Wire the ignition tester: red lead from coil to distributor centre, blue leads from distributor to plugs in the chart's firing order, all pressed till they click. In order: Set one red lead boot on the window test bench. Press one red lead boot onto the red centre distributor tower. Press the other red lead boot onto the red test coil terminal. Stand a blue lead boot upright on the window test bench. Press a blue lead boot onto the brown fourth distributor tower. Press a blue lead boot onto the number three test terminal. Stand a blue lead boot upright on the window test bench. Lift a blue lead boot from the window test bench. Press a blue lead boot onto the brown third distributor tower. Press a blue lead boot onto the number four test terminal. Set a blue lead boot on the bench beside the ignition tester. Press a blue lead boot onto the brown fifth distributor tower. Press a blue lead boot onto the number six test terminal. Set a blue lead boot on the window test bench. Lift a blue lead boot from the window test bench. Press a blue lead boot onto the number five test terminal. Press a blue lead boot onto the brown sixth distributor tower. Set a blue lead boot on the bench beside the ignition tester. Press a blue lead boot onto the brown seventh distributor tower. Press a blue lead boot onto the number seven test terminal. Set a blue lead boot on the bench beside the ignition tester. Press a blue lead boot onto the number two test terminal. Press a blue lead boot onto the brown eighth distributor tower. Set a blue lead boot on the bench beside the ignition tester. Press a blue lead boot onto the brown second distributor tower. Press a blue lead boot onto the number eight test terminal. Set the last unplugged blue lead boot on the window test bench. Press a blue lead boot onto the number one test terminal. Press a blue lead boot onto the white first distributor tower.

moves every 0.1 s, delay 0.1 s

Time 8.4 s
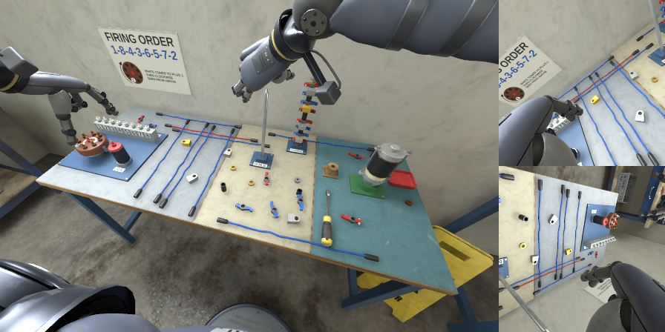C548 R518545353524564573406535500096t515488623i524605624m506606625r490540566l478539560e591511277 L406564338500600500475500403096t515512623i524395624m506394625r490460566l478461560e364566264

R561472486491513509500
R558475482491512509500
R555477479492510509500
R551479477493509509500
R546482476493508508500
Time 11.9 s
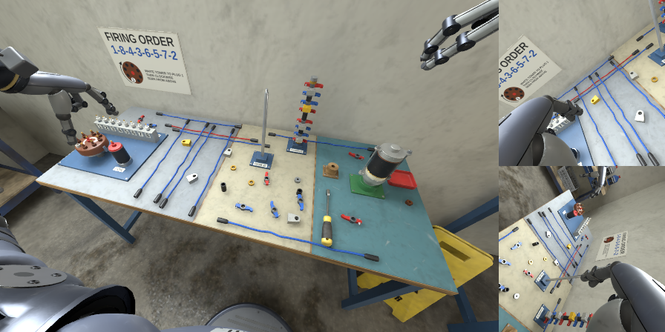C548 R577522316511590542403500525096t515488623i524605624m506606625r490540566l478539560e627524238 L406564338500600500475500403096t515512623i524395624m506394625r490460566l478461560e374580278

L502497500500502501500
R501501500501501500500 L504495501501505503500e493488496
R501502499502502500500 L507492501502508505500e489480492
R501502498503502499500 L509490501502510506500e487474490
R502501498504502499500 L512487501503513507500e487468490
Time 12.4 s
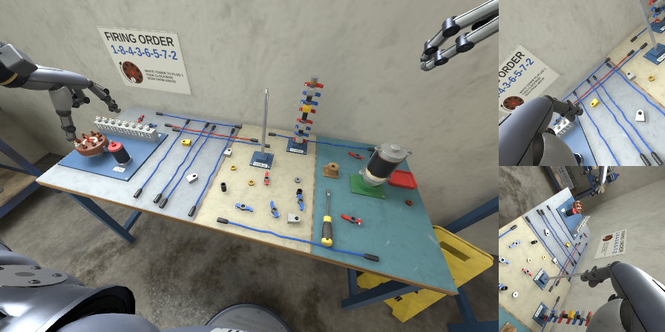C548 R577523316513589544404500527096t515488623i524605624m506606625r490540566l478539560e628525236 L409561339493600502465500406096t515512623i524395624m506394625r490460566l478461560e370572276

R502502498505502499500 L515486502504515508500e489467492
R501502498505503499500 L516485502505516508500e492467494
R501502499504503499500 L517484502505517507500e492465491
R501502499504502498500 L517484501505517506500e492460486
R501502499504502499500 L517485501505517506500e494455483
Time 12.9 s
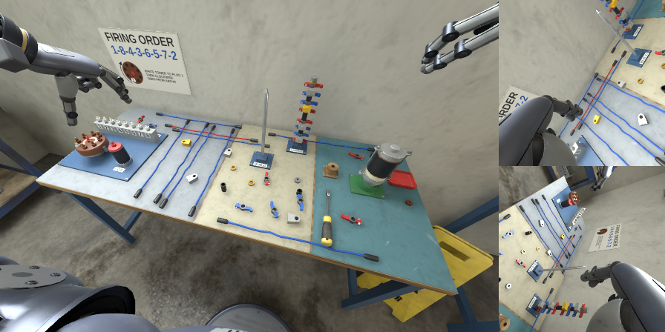C548 R578524315518584552405500532096t515488623i524605624m506606625r490540566l478539560e630526233 L418552340481597516436500423096t515512623i524395624m506394625r490460566l478461560e365552270

R501501498503501499500 L519486500506517505500e498456483
R501500498502501499500 L521487500506517505500e501463488
R501499499501499499500 L522491497506518504500e502478494
R501498500501498500500 L523496495506518504500e501492499
R501496500500496500500 L523500491506518503500e500503502
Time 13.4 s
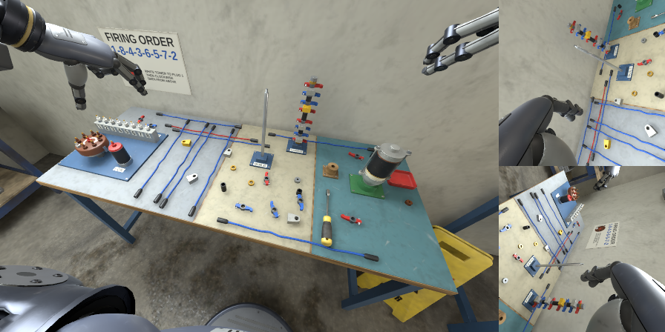C548 R578524315518582554405500531096t515488623i524605624m506606625r490540566l478539560e630527231 L428547340479593531417500445096t515512623i524395624m506394625r490460566l478461560e365535264

R500494499500495500500 L525505488505518502500e500505503
R500494499499494501500 L527505487505518502500
R500494500498494501500 L528503489505518502500
R500496500497496501500 L530496493503518501500
R500497501496497501500 L531489498502518500500
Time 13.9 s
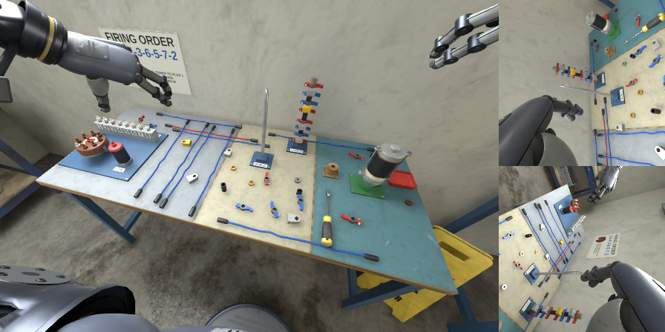C548 R578521315512584553403500522096t515488623i524605624m506606625r490540566l478539560e630527233 L443548335488589545403499476096t515512623i524395624m506394625r490460566l478461560e366530264

R500499502496499501500 L532480504501519500500
R498501502496500501500 L533472509500519500500
R498502502495501500500 L534466513499518499500
R498503503495502501500e497494503 L533464515498517499500
R498503503496502501500 L529467515498515500500
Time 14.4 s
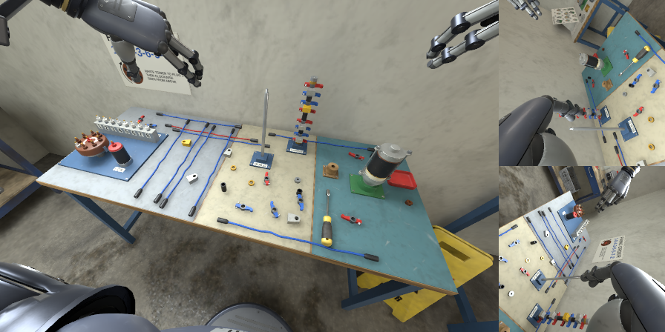C548 R577522316511588546403500523096t515488623i524605624m506606625r490540566l478539560e628524236 L461533339504589545400499509096t515512623i524395624m506394625r490460566l478461560e379507272

R498502502496502501500 L524472512499513500500
R499501501497502501500 L518478509499510499500
R499501500498501500500 L512485506499506499500e513495514
L506492503e506499509
R499500500 L501497501500501500500
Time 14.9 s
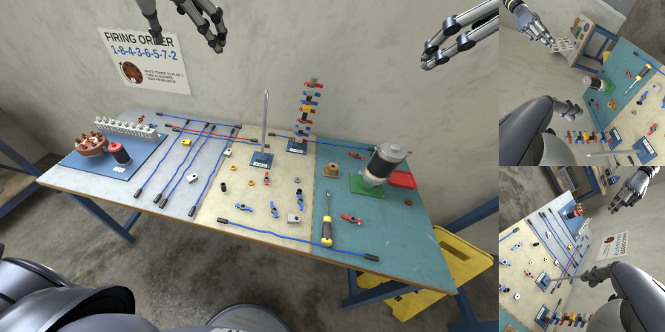C548 R577523316511590542403500525096t515488623i524605624m506606625r490540566l478539560e627523238 L471523343511590542403500525096t515512623i524395624m506394625r490460566l478461560e388501280

hold
hold
hold
B499500505
B498500514
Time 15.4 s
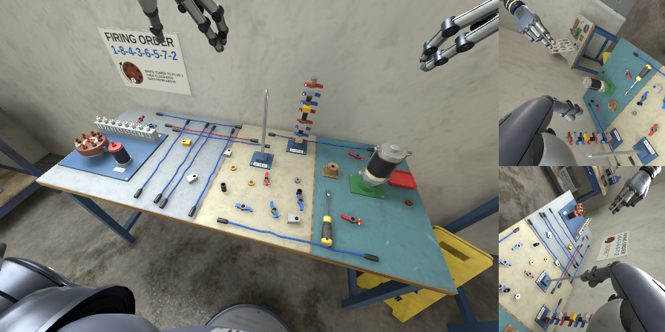C548 R577523316511590542403500525096t515488623i524605624m506606625r490540566l478539560e627523238 L471523344511590542403500525096t515512623i524395624m506394625r490460566l478461560e388501281

B497500525
R497499500 L498500499 B496500534
B495500543
L498500500 B494500552
B493500559
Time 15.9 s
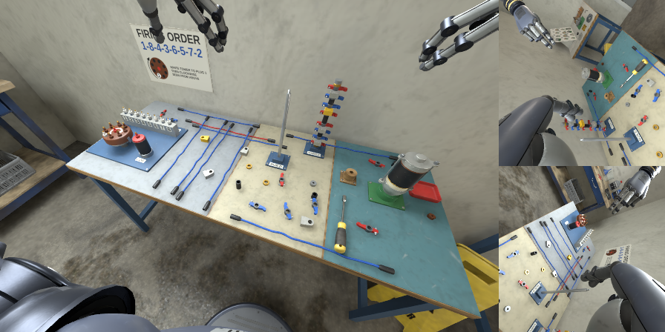C548 R577523316511590542403500525096t515488623i524605624m506606625r490540566l478539560e627523238 L470523344511590542403500525096t515512623i524395624m506394625r490460566l478461560e388501281

B492499565
L499500499 B492499571
B491499575
R499500500 L499500499500499500500 B491499578
R499500500 B490499580
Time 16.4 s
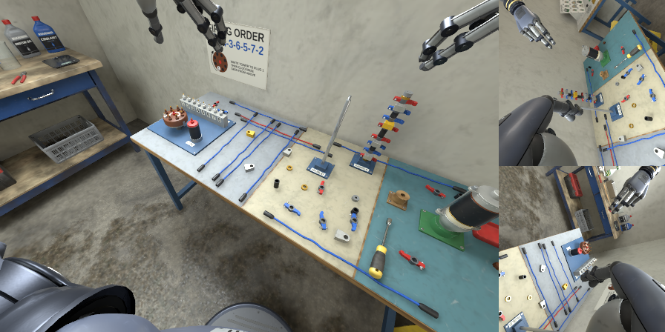C548 R577523316511590542403500525096t515488623i524605624m506606625r490540566l478539560e627523238 L470523343511590542403500525096t515512623i524395624m506394625r490460566l478461560e388501280

L500499499 B490499582
B490499581
B491499579
B491499576
B491499572
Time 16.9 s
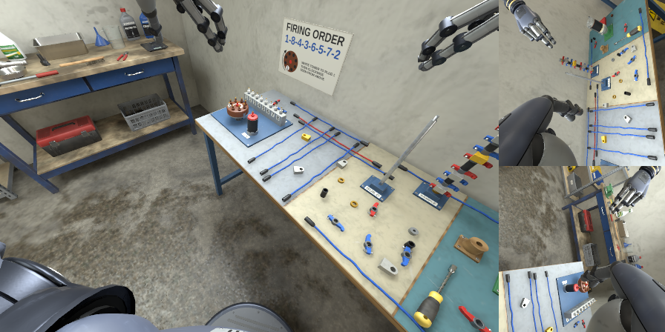C548 R576523316511590542403500525096t515488623i524605624m506606625r490540566l478539560e627523238 L470523343511590542403500524096t515512623i524395624m506394625r490460566l478461560e388501280

B492499567
B493499560
B494499553
B495500545
R502500499 L502500500 B496500536
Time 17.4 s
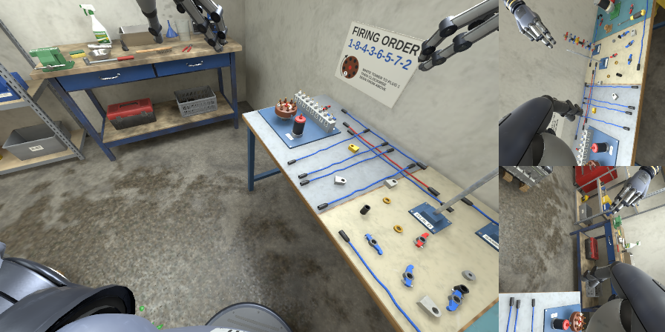C548 R576523316511590542403501525096t515488623i524605624m506606625r490540566l478539560e627523238 L470523343511590542403500524096t515512623i524395624m506394625r490460566l478461560e388501280

B497500527
B498500518
R502500499 L502500500500501500500
B503500504
B511500506
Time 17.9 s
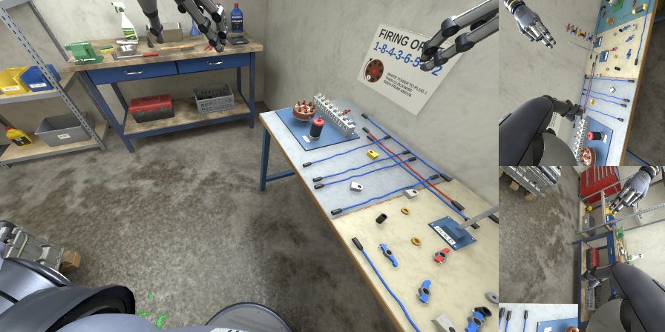C548 R577523316511590542403500525096t515488623i524605624m506606625r490540566l478539560e628523238 L471523344511590542403500525096t515512623i524395624m506394625r490460566l478461560e388501281

B521500512
B530500518
B538501524
R499501505 L499502504 B545501529
B552501531
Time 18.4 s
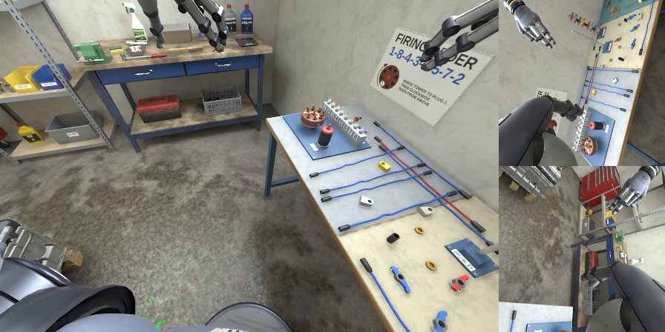C548 R577523316511590542403500525096t515488623i524605624m506606625r490540566l478539560e627523238 L471523344511590542403500525096t515512623i524395624m506394625r490460566l478461560e388501281

R499500501 L499500501 B557502533
B562502536
B566502538
B569502539
B570503541
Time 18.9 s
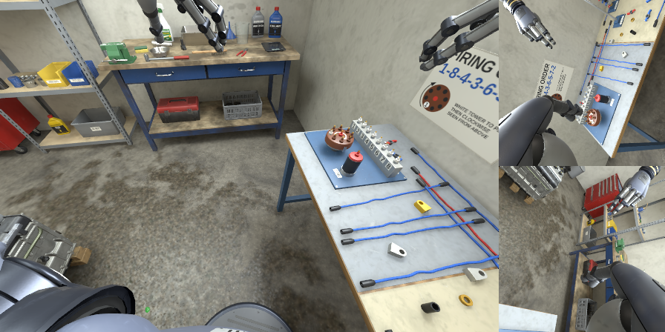C548 R577523316511590542403500525096t515488623i524605624m506606625r490540566l478539560e627523238 L470523344511590542403500525096t515512623i524395624m506394625r490460566l478461560e388501281

B571503541
B570503540
B567503538
L499500499 B564502536
B560502532
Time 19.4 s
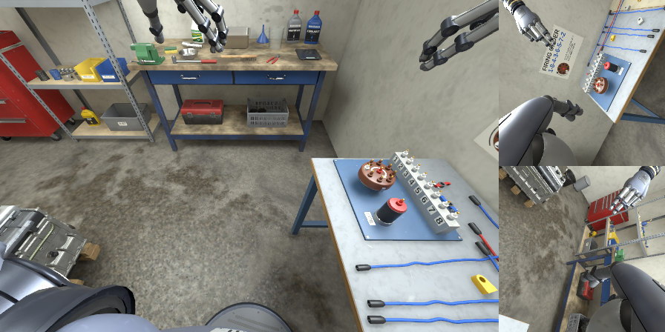C548 R577523316511590541403500525096t515488623i524605624m506606625r490540566l478539560e627523237 L470523343511590542403500525096t515512623i524395624m506394625r490460566l478461560e388501280

B555502531
B548502528
B541501522
B534501517
R500499496 L501498497 B526501514
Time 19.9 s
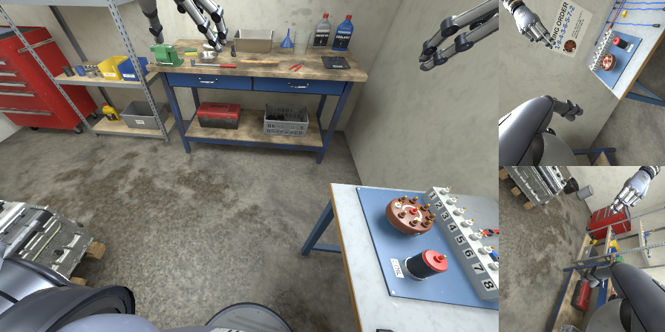C548 R577523316511590541403500525096t515488623i524605624m506606625r490540566l478539560e627523237 L470523343511590542403500525096t515512623i524395624m506394625r490460566l478461560e388501280

B517501510
R500499497
B504501494
B508500481
B515500464
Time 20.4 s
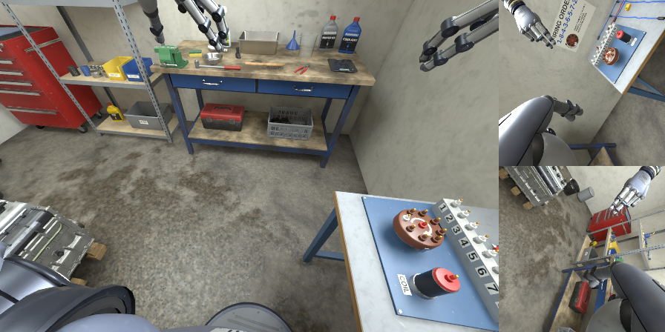C548 R577522316511590542403501525096t515488623i524605624m506606625r490540566l478539560e628523239 L471522344511590543403500525096t515512623i524395624m506394625r490460566l478461560e389501282

R504502504 B522499449
L504503506 B527499438
L504502503 B531499431
R501500498 B532498427
B532498425
